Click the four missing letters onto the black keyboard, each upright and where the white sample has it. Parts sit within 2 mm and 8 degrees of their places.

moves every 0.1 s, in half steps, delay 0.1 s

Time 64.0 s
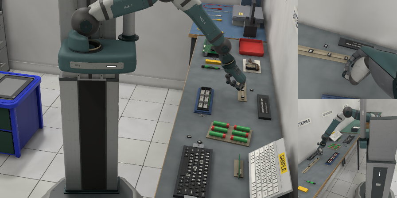C528 R610716693489590542585531457000t517539606i519551608m506543571e525602668

R500500500 B529501548
B535502558
R498498501 B540502566
B542503570
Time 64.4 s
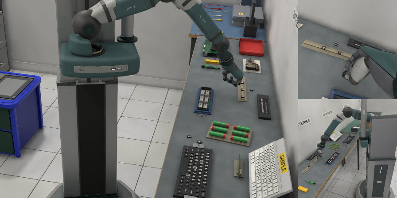C528 R606716705482590540590531471000t517539606i519551608m506543569e526601668

R500500500 B541503569
B537502562
B532502552
B525501541
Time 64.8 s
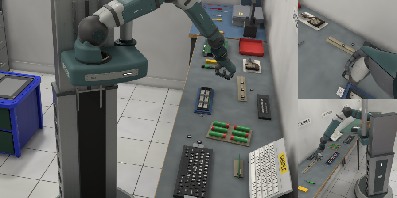C528 R598716719474590535594531489000t517539606i519551608m506543569e528602667

R500500500 B517501527
B508500512
R499500498
hold
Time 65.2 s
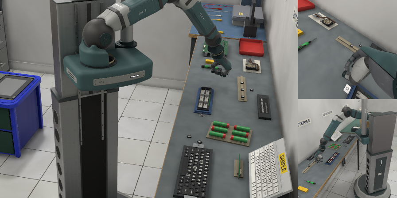C528 R595716723472590534595531496000t517539606i519551608m506543569e529602666

R500498500
hold
hold
hold
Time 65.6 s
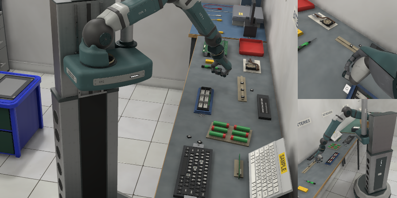C528 R596716723472590534595531496000t517539606i519551608m506543569e528601666

R520500497495482489500t500500499i500500499
R542500493488462479500t500495500i499507500m500500502
R553502489484452473500t500489500i499515500m500501503
R557504488481446468500t500487500i498516500m500501504
